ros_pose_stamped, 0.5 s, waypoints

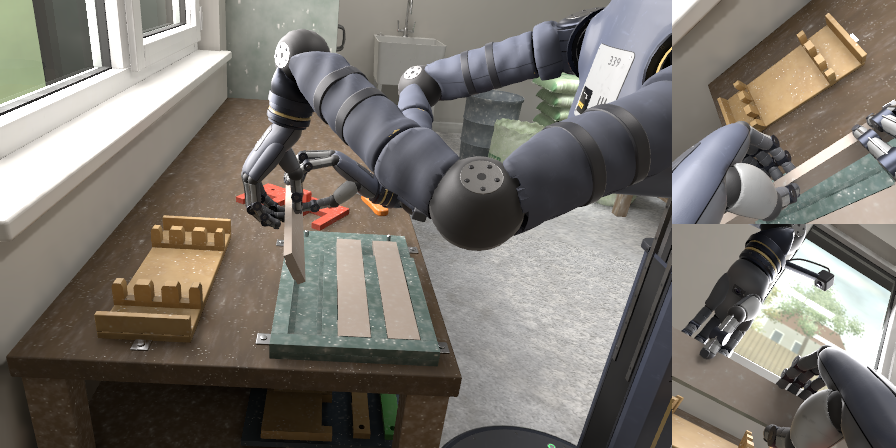R 575 11 990, 88 24 -42, 42 3 91, 39, tips 14 19 124, 22 72 125, 4 73 125, -12 74 122, -25 53 107. L 576 115 1003, -42 -6 -90, -89 -13 43, 7, tips 17 -37 124, 23 -59 123, 4 -59 122, -12 -69 122, -28 -71 109. Base. Camera 483 848 1325, 3 -91 -42, -100 -6 6
right_pose: {position: {x: 0.5749, y: 0.0108, z: 0.9899}, orientation: {x: 0.539, y: 0.646, z: 0.443, w: 0.308}}
right_gripper: {position: 0.0387}
right_thumb: {thumb_x: 0.0139, thumb_y: 0.0189, thumb_z: 0.1244}
right_index: {index_x: 0.0217, index_y: 0.0723, index_z: 0.1255}
right_middle: {middle_x: 0.0042, middle_y: 0.0731, middle_z: 0.1250}
right_ring: {ring_x: -0.0120, ring_y: 0.0737, ring_z: 0.1220}
right_little: {little_x: -0.0248, little_y: 0.0527, little_z: 0.1070}
left_pose: {position: {x: 0.5758, y: 0.1150, z: 1.0031}, orientation: {x: 0.738, y: -0.638, z: -0.143, w: 0.166}}
left_gripper: {position: 0.0069}
left_thumb: {thumb_x: 0.0169, thumb_y: -0.0372, thumb_z: 0.1242}
left_index: {index_x: 0.0231, index_y: -0.0589, index_z: 0.1231}
left_middle: {middle_x: 0.0045, middle_y: -0.0593, middle_z: 0.1224}
left_ring: {ring_x: -0.0124, ring_y: -0.0695, ring_z: 0.1216}
left_little: {little_x: -0.0276, little_y: -0.0713, little_z: 0.1092}
base: {forward: 0.0000, left: 0.0000, turn_left: 0.000}

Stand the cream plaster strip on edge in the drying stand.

right_pose: {position: {x: 0.5749, y: 0.0109, z: 0.9898}, orientation: {x: 0.539, y: 0.646, z: 0.444, w: 0.308}}
right_gripper: {position: 0.0474}
right_thumb: {thumb_x: 0.0137, thumb_y: 0.0138, thumb_z: 0.1246}
right_index: {index_x: 0.0215, index_y: 0.0770, index_z: 0.1255}
right_middle: {middle_x: 0.0041, middle_y: 0.0785, middle_z: 0.1250}
right_ring: {ring_x: -0.0121, ring_y: 0.0790, ring_z: 0.1222}
right_little: {little_x: -0.0247, little_y: 0.0570, little_z: 0.1070}
left_pose: {position: {x: 0.5758, y: 0.1145, z: 1.0034}, orientation: {x: 0.739, y: -0.637, z: -0.143, w: 0.165}}
left_gripper: {position: 0.0000}
left_thumb: {thumb_x: 0.0205, thumb_y: -0.0684, thumb_z: 0.1082}
left_index: {index_x: 0.0202, index_y: -0.0444, index_z: 0.1170}
left_middle: {middle_x: 0.0049, middle_y: -0.0457, middle_z: 0.1146}
left_ring: {ring_x: -0.0124, ring_y: -0.0693, ring_z: 0.1217}
left_little: {little_x: -0.0274, little_y: -0.0710, little_z: 0.1092}
